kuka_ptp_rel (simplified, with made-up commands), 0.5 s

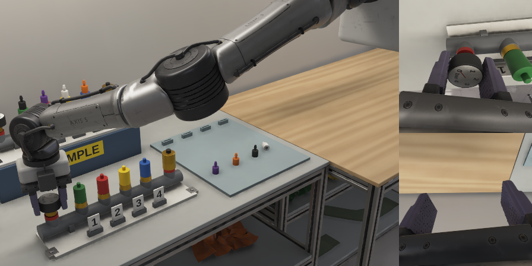R joints 72 52 -78 132 81 -96 78, 380 -202 1057, 0 0 -100, 0 100 0, 94. L joints 23 67 -33 54 77 -71 133, 399 714 847, 0 0 -100, -42 -91 1, 43. Torso joints 416. Base. Camera -408 1152 1428, 60 -67 -44, -75 -66 -1

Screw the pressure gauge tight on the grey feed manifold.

L: PTP_REL {A1 0.28, A2 0.27, A3 -0.96, A4 0.20, A5 0.51, A6 0.08, A7 -37.98}
L: GRIP(33.1)
